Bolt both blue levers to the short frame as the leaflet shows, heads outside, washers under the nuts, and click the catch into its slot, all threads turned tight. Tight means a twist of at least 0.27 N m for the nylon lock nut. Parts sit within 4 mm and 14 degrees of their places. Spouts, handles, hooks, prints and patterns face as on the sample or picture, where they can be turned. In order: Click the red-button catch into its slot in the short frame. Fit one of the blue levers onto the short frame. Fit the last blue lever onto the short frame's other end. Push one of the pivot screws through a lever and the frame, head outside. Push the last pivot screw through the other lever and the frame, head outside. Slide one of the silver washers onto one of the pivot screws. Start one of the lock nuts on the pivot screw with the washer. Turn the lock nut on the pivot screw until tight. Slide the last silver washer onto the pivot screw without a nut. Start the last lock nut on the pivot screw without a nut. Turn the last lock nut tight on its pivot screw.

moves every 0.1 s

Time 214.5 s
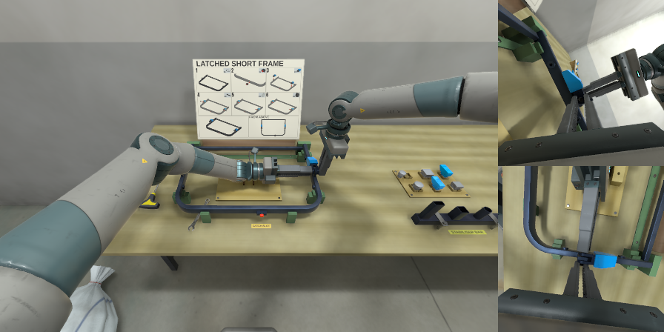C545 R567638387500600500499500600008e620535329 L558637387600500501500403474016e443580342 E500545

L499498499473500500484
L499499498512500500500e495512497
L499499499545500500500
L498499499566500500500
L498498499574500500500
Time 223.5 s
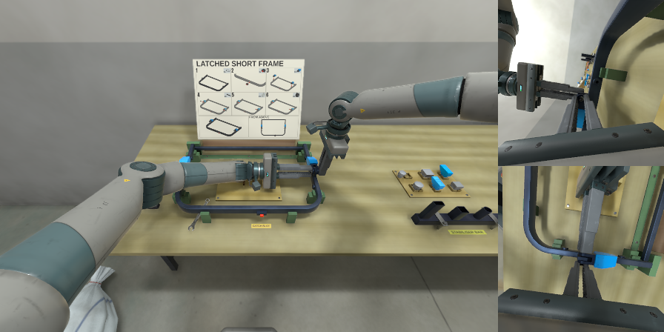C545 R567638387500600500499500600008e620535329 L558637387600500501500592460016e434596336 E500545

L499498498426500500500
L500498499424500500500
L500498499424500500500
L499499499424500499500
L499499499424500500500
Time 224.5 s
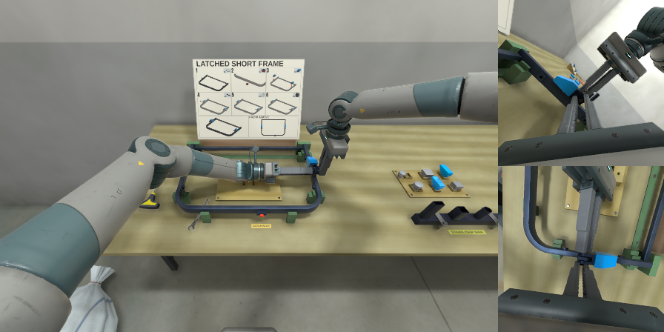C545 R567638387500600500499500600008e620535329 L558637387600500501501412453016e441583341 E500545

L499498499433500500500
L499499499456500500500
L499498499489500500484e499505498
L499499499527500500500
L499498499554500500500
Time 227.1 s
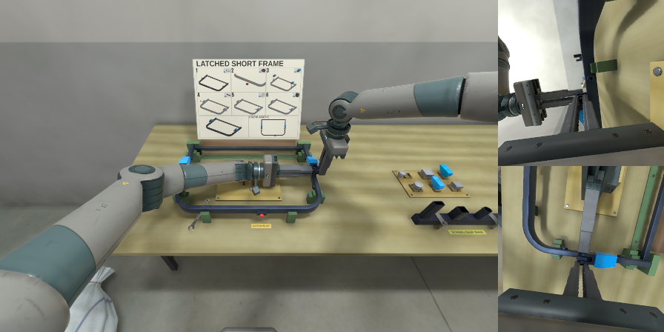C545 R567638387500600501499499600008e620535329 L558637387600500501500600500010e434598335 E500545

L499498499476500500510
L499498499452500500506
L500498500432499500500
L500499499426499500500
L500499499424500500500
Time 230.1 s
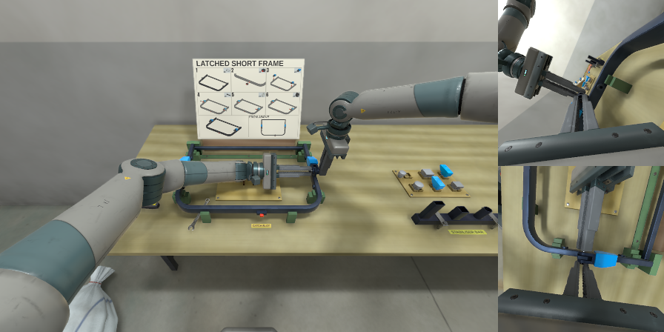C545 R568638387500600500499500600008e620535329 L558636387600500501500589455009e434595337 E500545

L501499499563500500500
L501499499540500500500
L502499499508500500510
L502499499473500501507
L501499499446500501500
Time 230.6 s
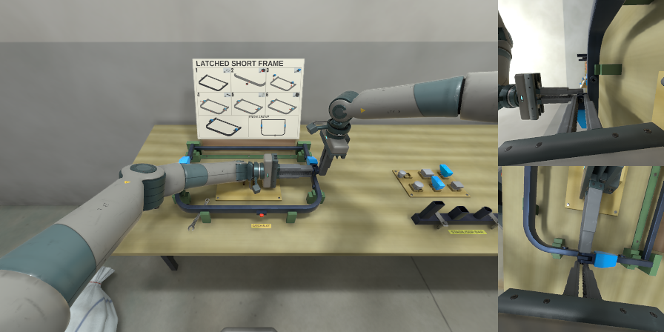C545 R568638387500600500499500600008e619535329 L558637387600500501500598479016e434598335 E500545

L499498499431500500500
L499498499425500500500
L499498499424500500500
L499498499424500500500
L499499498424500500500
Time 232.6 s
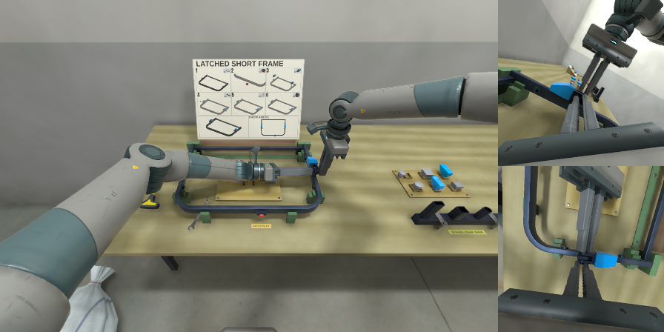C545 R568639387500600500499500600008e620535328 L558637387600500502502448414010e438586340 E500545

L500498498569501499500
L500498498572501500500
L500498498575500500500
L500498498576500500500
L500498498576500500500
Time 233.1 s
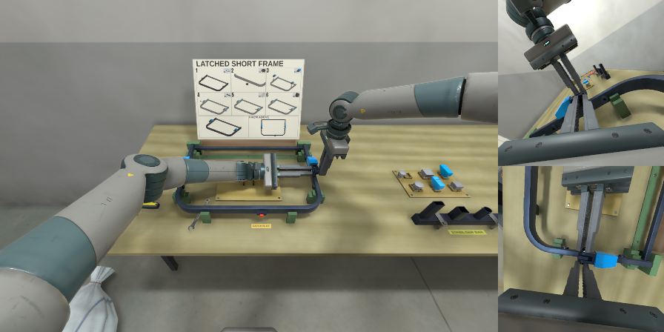C545 R568639387500600500499500600008e620535328 L558637387600500501501550413010e436592338 E500545

L500498498577500500500
L500498498576500500500
L500499498573501500500
L500499498554500501500
L500499498531500501500
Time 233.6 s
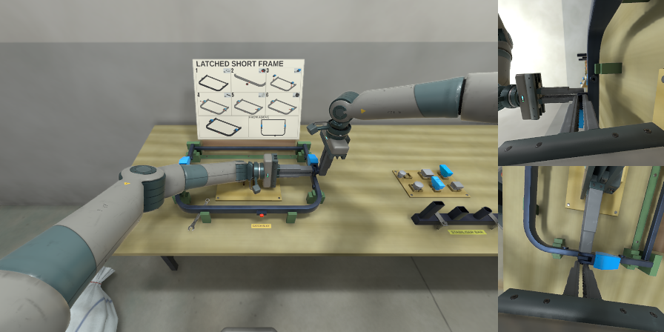C545 R568639387500600500498500600008e620535328 L558637387600500501500600494010e434598335 E500545

hold
hold
hold
L500499498477500500510e506490505
L500499498453500500506
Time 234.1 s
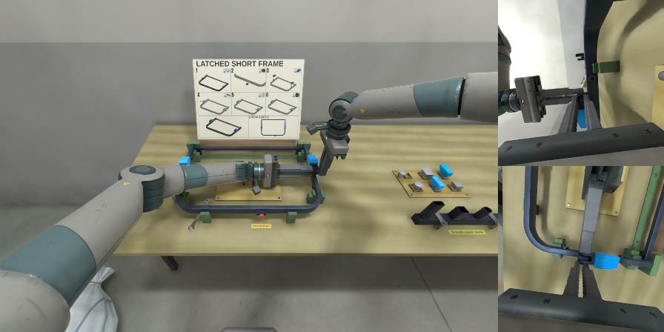C545 R568639387501600500498500600008e620535329 L558637387600500501501599487020e434599335 E500545

L500499498433500500500
L500499498426501500500
L500498498424501500500
L500498499423500500500
L500498499423500500500
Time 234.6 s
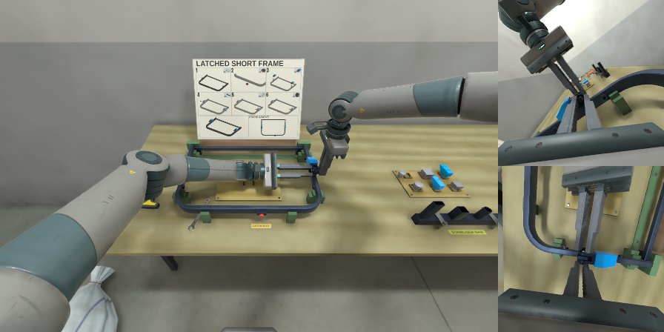C545 R568639387500600500499500600008e619535329 L558637387600500501501536407016e437590338 E500545

L500498498423500500500
L500497499423500500500
L500498499423500500500
L501498499423500500500
L501499499423499500500
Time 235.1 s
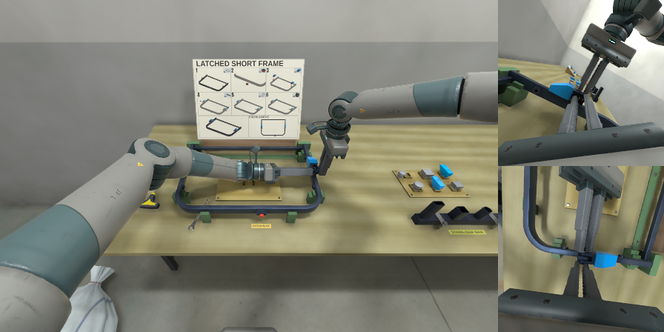C545 R568639387501600500499500600008e619535329 L558637387600500500500432427016e441584341 E500545

L501498499423499500500
L501498499426499500500
L501498499446500500500
L501498500473500500484e505503499
L501497500512500500500e496513496
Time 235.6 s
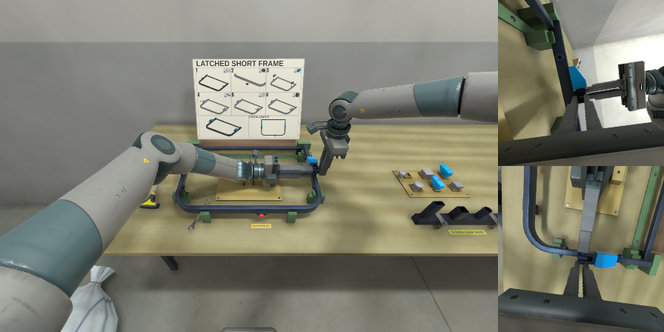C545 R568639387501600500499500600008e619535329 L559637386600500500500400497011e444580342 E500545

L501497500544499499500
L500499500566499500500
L500499500574499500500
L500498500574500500500
L500498499570500500500
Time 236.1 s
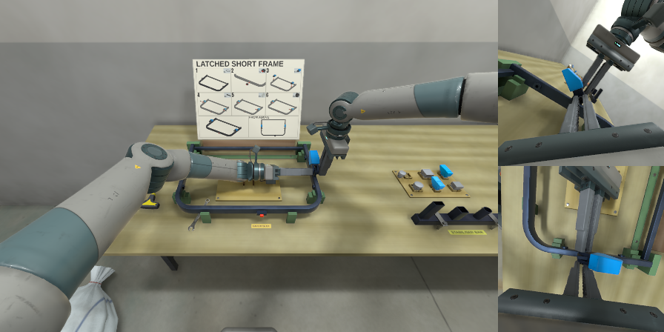C545 R568639387500600501499499600008e620535328 L558637387600500501501441419010e440586340 E500545

L501497499570500499500
L501497499572500499500
L500497499575500499500
L501497498577500500500
L501497498578500500500
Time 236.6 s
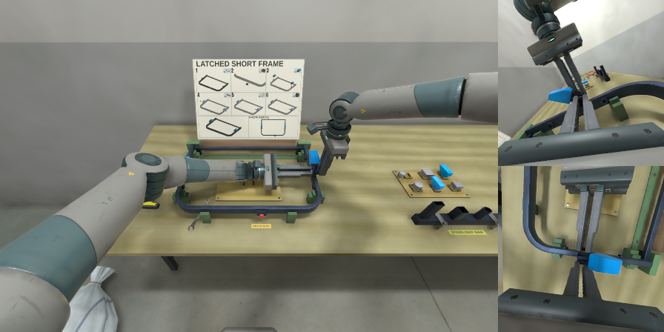C545 R568639387500600500499500600008e620535328 L558637387600500501501541409010e436591338 E500545

L501497498578500500500
L501498498577501500500
L501498497576501500500
L501498497565501500500
L501499497542500500500
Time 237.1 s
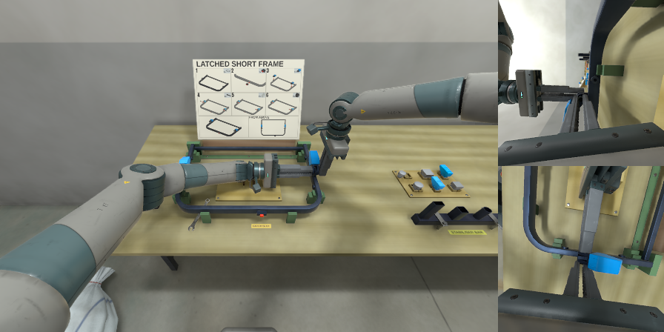C545 R568639387500600500499500600008e620535329 L558637387600500501500599489010e434598335 E500545

hold
hold
hold
hold
L501499497480501500510e509487507
L501499497458501500506
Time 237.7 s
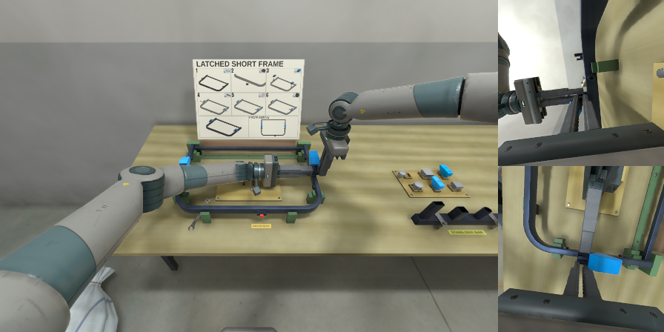C545 R568639387501600500498500600008e620535329 L559637387600500501500600494020e434598335 E500545

L501498498440501500500
L501498499434500500500
L501499499433500500500
L501499500432500500500
L501498500432500500500
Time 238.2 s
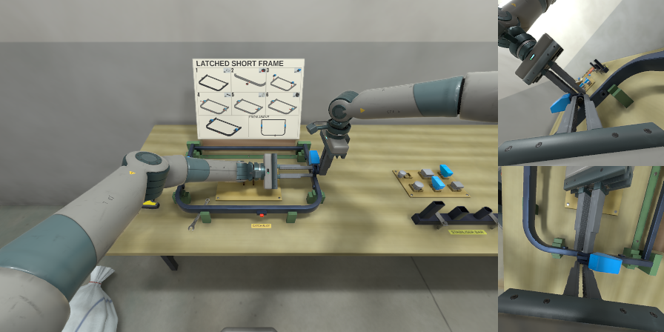C545 R568638387501600500499500600008e619535329 L559637387600500501501556417016e437590339 E500545

L501498500432500500500
L501498499432500501500
L501498499432500500500
L501498499432500500500
L502498499432500500500
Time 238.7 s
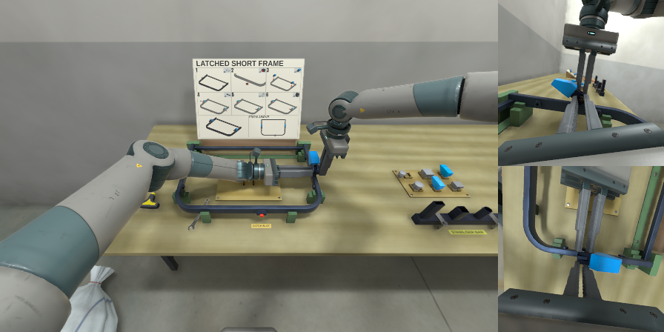C545 R568638387501600500499500600008e619535329 L558637387600500501501461408016e441584341 E500545

L502497498432500500500
L502498498436499500500
L501498499454499500500
hold
L501497499
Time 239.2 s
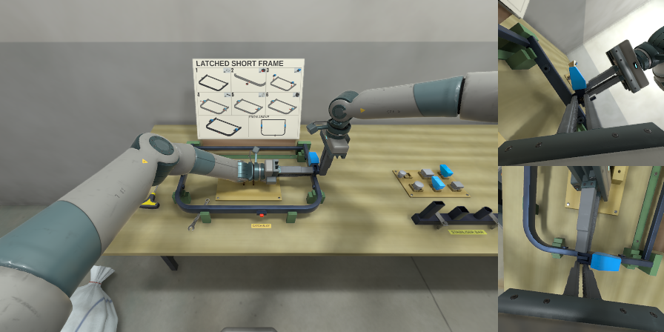C545 R568638387501600500499500600008e619535329 L559637386600500501501407463016e443581342 E500545

hold
hold
L501497500500500499484
hold
L501499500
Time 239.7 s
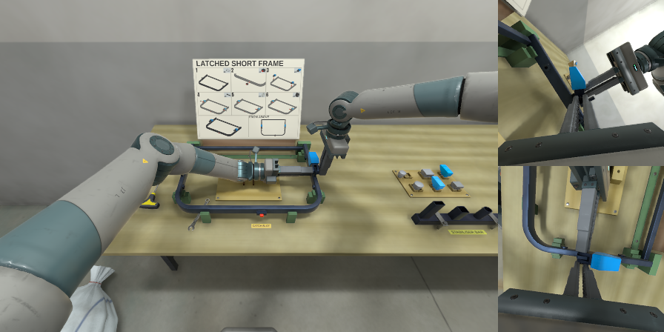C545 R568638387501600500499500600008e620535329 L559636387600500501500407464010e444581342 E500545

hold
L501499500503499501500
L501499499514499501500e497509498
L501499500528499500500
L501499500538499500500
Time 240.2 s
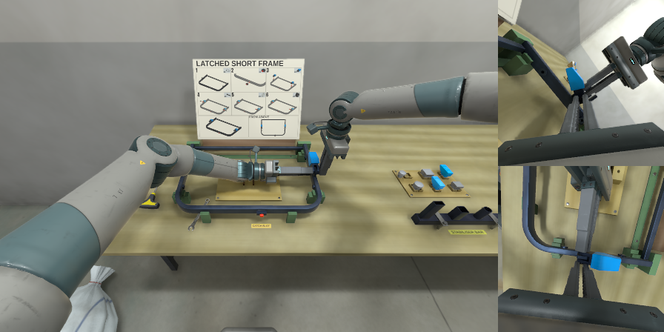C545 R568639387500600501499499600008e620535329 L559637387600500501500412453010e442582341 E500545

L501498500541500500500
L501498499534500500500
L501498499526500500500
L502498499519499500500
R499499499500500500500 L499498498495500500500
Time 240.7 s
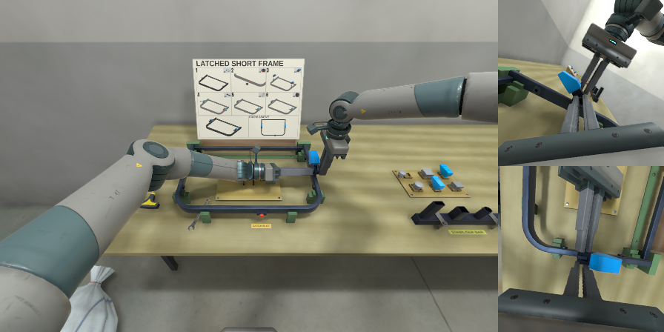C545 R568639387500600501499499600008e620535328 L559637387600500501501440420010e440584341 E500545

hold
hold
hold
hold
L499498499513500500500
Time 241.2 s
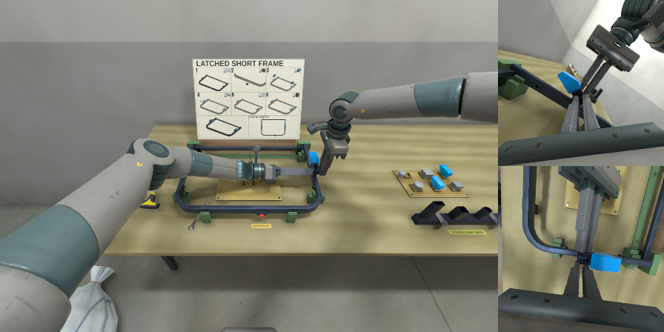C545 R568639387500600501499499600008e620535329 L559637387600500501501433426010e441584341 E500545

L499498499527500500500
L499498499538500500500
L499498498540500499500
L499498498534501499500
R499499499500500500500 L499499498488500500500
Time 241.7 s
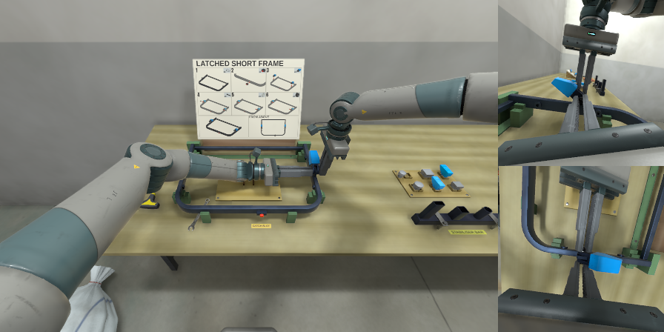C545 R568639387500600502499498600008e620535328 L559637387600500501501474404010e439586340 E500545

L499498499
hold
hold
hold
R499499499501500500510
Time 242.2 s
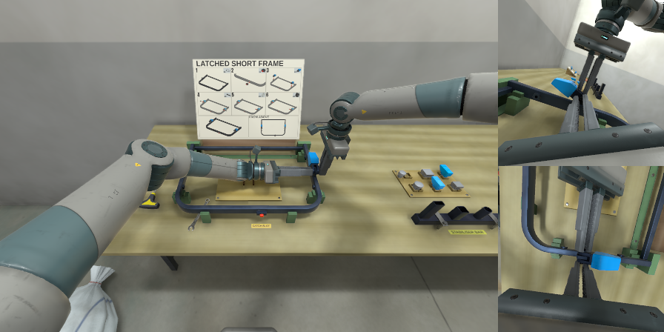C545 R568639387500600502499498600007e620535328 L559637387600501501501453412010e440584341 E500545

R499499499500500500509
hold
R501496499
R503493499
R505481499
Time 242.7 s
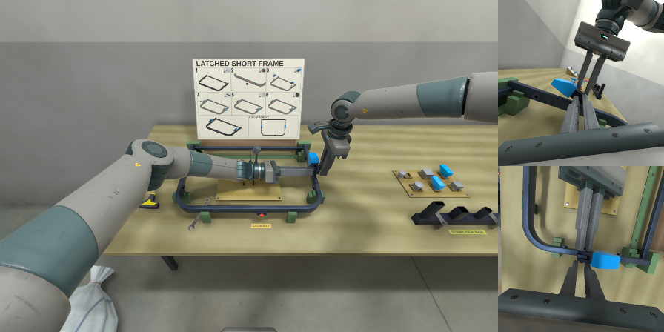C545 R569638387500600502499498600016e621535328 L559637387600501501501452412010e440584341 E500545

R507469498
R506463499
R504466498
R501476498
hold
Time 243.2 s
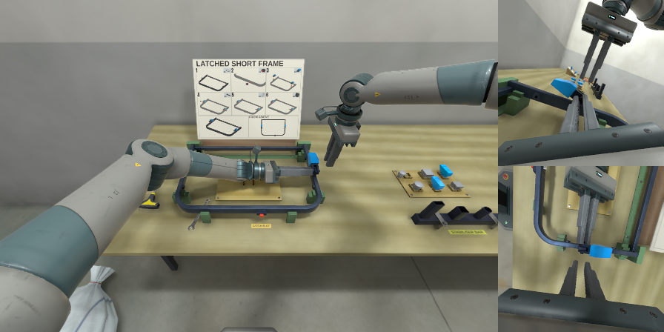C545 R571626387500600502499498600016e624529325 L559637387600501501501452412010e440584341 E500545

R499495499
hold
hold
hold
L499499499491500500500
L499499499483500500500
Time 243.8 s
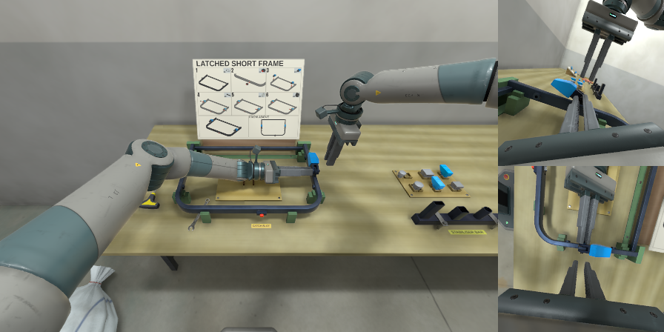C545 R571625387500600502499498600016e624529324 L559637387600501501501451413010e440584341 E500545

L499499499476500500500
L499498499475500500500
L499498499482500499500
hold
hold
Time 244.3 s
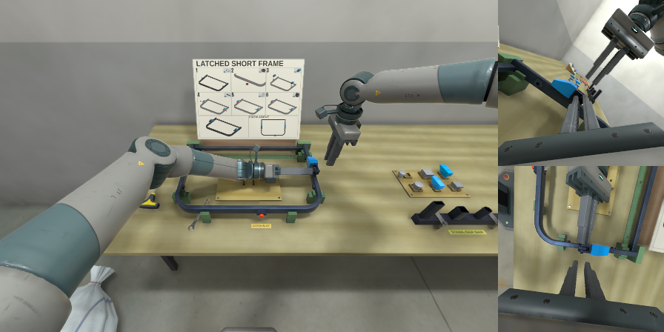C545 R571625387500600502499498600016e624529325 L559637387600501500501428431010e441583341 E500545

hold
hold
R499492496501500500508 L499498499500499500510
R499484493501500500526 L499498499501499500507
R499470487e504483492 L499498499507500500500
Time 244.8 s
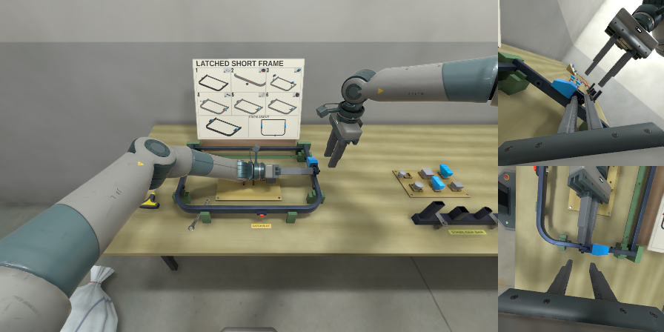C545 R571622386500600503499497600042e624528323 L558637387600500501501428431017e441583341 E500545

R499462483500500500508 L499498498516500500500
R499462484 L499499498532500500500
R499471487 L498499498544499500500
R499483492 L497499499551500500500
R499492496 L494498499548500500500
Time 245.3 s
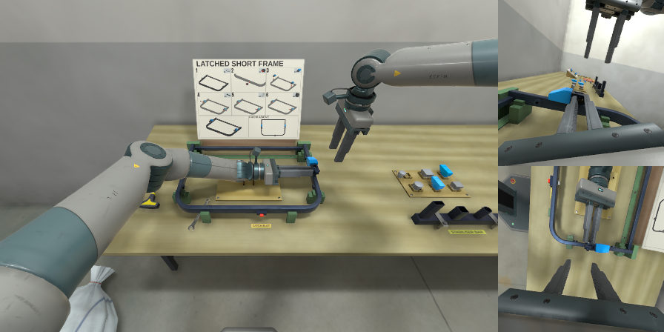C545 R571610381500600503499497600050e627521319 L558637387600501501502465406017e439585341 E500545

L488491499536500500500
L481483499523499500503
L474470498
L470461497504497501512
L467458495500493504500
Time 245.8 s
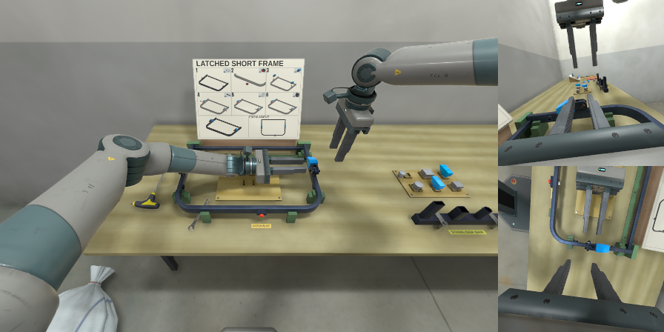C545 R571610381500600502499498600050e628520319 L549627387600501504504500400032e427581341 E500545

L467459493499489507513
L467463490499485510500
L469468489499485511505
L474475489499487509500
L481483491499491507500
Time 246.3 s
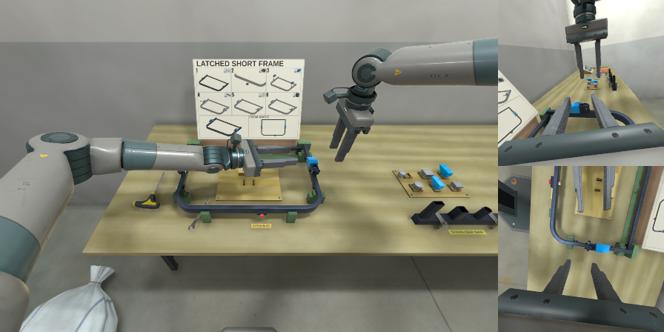C545 R571610381500600502499498600050e628521319 L537613384596515524525500403050e400574335 E500545

L489491494499495504500
hold
L499498498
hold
hold
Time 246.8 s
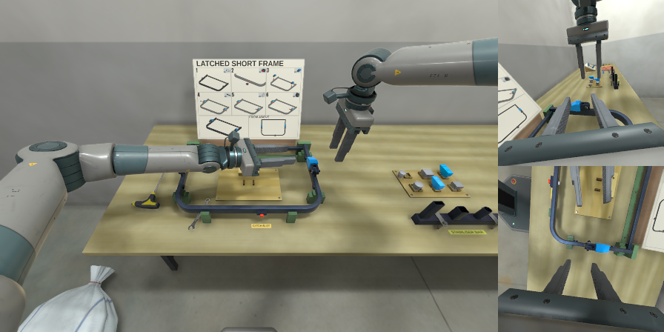C545 R571610381500600502499498600050e628521319 L535612383595518527527500404050e396578332 E500545

hold
hold
hold
hold
hold
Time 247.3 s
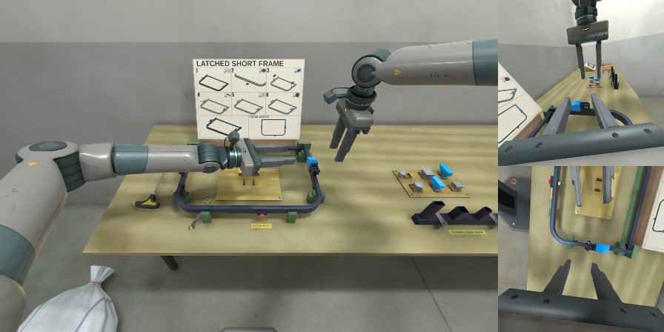C545 R571610381500600502499498600050e628520319 L535612383595518527527500404050e396578332 E500545

done
